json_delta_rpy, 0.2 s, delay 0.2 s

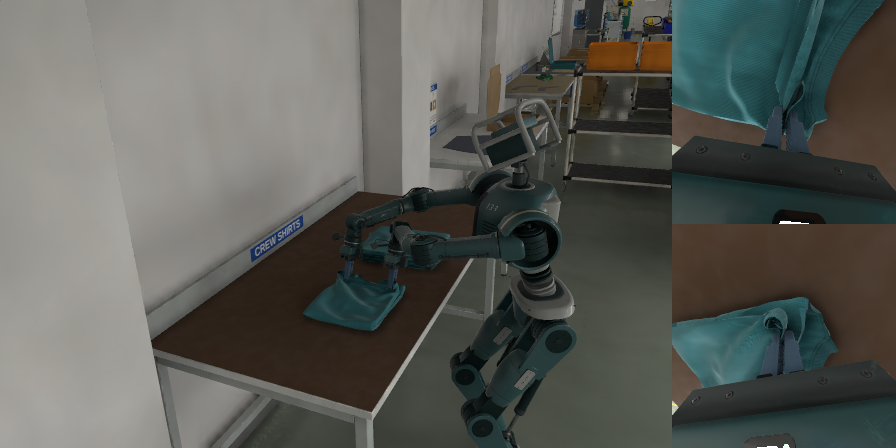R 589 -211 845, 18 21 -96, -41 -87 -27, 4. L 428 -126 846, 18 18 -97, -41 -88 -23, 7. Base. Camera 546 1745 1829, 4 -93 -37, -100 -2 -5

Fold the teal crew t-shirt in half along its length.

{"right": {"position": {"x": -0.3, "y": -1.3, "z": -1.0}, "rotation": {"roll": -1.9, "pitch": 0.8, "yaw": 0.0}, "grip": 0.18}, "left": {"position": {"x": -1.1, "y": -0.9, "z": -0.9}, "rotation": {"roll": -2.0, "pitch": 0.7, "yaw": 0.0}, "grip": 0.12}}
